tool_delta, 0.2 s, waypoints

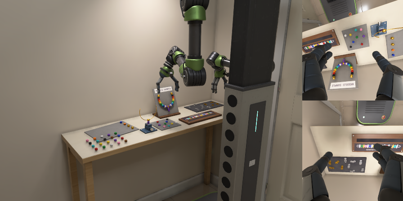R 480 491 1886, 5 100 0, -78 4 -62, 100, tips 0 -59 145, 12 58 147, -12 58 147. L 101 444 1699, 7 100 -1, -97 7 -22, 100, tips 0 59 146, 12 -58 147, -12 -58 147. Base. Camera 1487, 0 29 96, 100 1 0

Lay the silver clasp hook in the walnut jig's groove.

R499500500500500500499t500500500i500500499m500500499 L499501500500500500501t500500500i500500500m500500500 B535467538
